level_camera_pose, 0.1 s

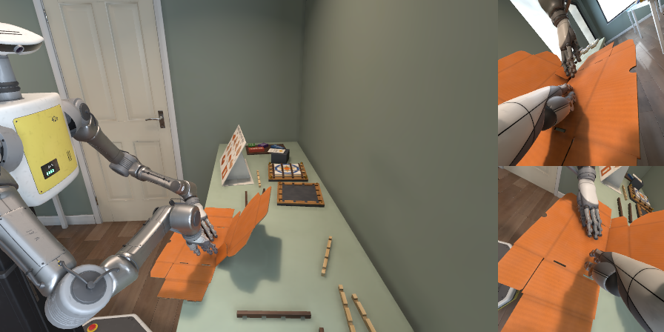R -212 705 761, -11 94 -33, 30 35 89, 38, tips 30 104 101, 29 155 104, 5 162 115, -19 156 104. L -241 780 1032, 13 97 -19, -53 23 82, 34, tips 32 -110 93, 29 -155 105, 5 -166 110, -19 -157 105. Base. Camera 1524, -1 39 92, 100 2 0
R447676440489594467530535589038t500500500i500500500m500500500r500500500 L440695508513597481447523582034t500500500i500500500m500500500r500500500 B500500500

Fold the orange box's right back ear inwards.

R444674434489594467530535589038m500503496r499501499 L439697508509598485447518583037t498508510m502511511
